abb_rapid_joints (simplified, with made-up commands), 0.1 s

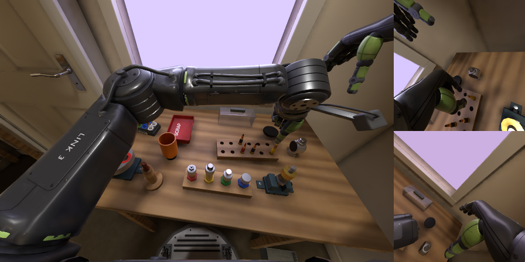R joints 118 68 -72 100 -92 100 -148, 440 -361 264, 0 0 -100, 100 0 0, 96, tips 15 -12 123, 21 106 124, 4 106 125, -13 107 122, -28 104 102. L joints 104 -15 -83 82 73 -74 56, 370 -262 111, -1 0 -100, -70 71 1, 9, tips 15 -30 125, 15 -64 126, 6 -44 74, -10 -40 66, -21 -39 59. Torso joints 262. Camera 102 -4 412, 70 0 -72, 0 -100 0
T_ROB_R: MoveAbsJ [117.6,68.0,-72.3,100.3,-91.9,99.6,-148.5], v10, fine, tool0;
T_ROB_R: g_MoveTo 96.0;
T_ROB_R: Set_thumb [14.9,-12.0,123.1];
T_ROB_R: Set_index [21.1,105.6,124.2];
T_ROB_R: Set_middle [3.9,106.3,125.3];
T_ROB_R: Set_ring [-12.5,106.7,121.6];
T_ROB_R: Set_little [-28.1,104.3,102.2];
T_ROB_L: MoveAbsJ [104.1,-15.2,-82.6,81.8,73.2,-73.5,56.2], v10, fine, tool0;
T_ROB_L: g_MoveTo 9.1;
T_ROB_L: Set_thumb [15.0,-29.9,124.6];
T_ROB_L: Set_index [15.0,-64.1,125.8];
T_ROB_L: Set_middle [6.5,-43.9,73.8];
T_ROB_L: Set_ring [-10.3,-40.4,66.4];
T_ROB_L: Set_little [-21.2,-39.1,59.5];
Set_torso [261.5];

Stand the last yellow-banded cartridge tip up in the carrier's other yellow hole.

T_ROB_L: MoveAbsJ [103.0,-15.8,-83.7,81.9,71.8,-72.7,57.7], v100, fine, tool0;
T_ROB_L: g_MoveTo 9.2;
T_ROB_L: Set_thumb [15.8,-29.8,124.6];
T_ROB_L: Set_index [14.8,-63.9,125.7];
T_ROB_L: Set_middle [6.4,-44.0,74.0];
T_ROB_L: Set_ring [-10.4,-40.6,66.4];
T_ROB_L: Set_little [-20.8,-39.0,59.5];
